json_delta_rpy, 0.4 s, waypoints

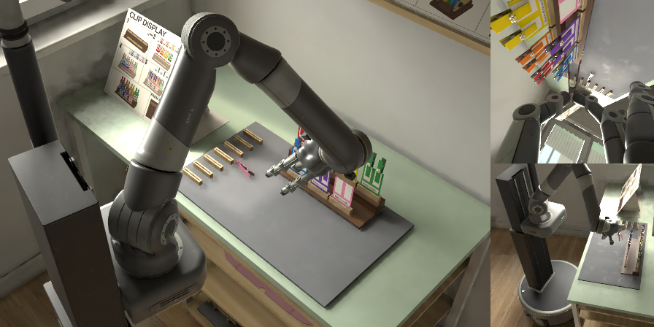R 555 106 214, 15 73 -66, -89 -19 -41, 3, tips 0 -15 175, 30 108 170, 0 11 177, -30 101 174. Base. Camera -231 -852 1361, 38 61 -69, 84 -54 0

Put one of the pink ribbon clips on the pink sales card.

{"arm": {"position": {"x": 46.3, "y": -40.8, "z": 27.7}, "rotation": {"roll": 19.6, "pitch": 15.0, "yaw": -4.8}, "grip": 0.00, "thumb": {"thumb_x": 0.0, "thumb_y": 18.7, "thumb_z": -8.8}, "index": {"index_x": 0.0, "index_y": 0.4, "index_z": -0.1}, "middle": {"middle_x": 0.0, "middle_y": -27.8, "middle_z": -14.9}, "ring": {"ring_x": 0.0, "ring_y": -4.2, "ring_z": 1.5}}, "base": {"forward": 0.1, "left": 0.0, "turn_left": 0.0}}
